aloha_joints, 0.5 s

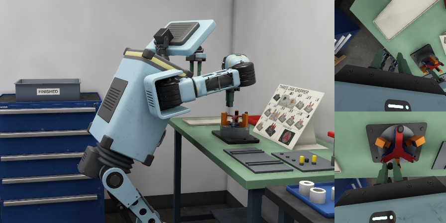R joints 129 9 -88 85 -78 95 -107, 490 13 174, 0 0 -100, 6 -100 0, 15. L joints 149 59 -92 97 111 -114 -109, 455 360 306, 0 0 -100, 49 -87 0, 38. Torso joints 406. Base. Camera -570 -1829 487, 36 92 -17, 93 -36 1
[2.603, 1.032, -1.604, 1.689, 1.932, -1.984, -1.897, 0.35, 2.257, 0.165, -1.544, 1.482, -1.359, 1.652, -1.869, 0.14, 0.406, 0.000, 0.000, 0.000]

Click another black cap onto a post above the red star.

[2.603, 1.033, -1.603, 1.689, 1.932, -1.983, -1.898, 0.35, 2.232, 0.097, -1.550, 1.441, -1.381, 1.630, -1.905, 0.06, 0.406, 0.000, 0.000, 0.000]
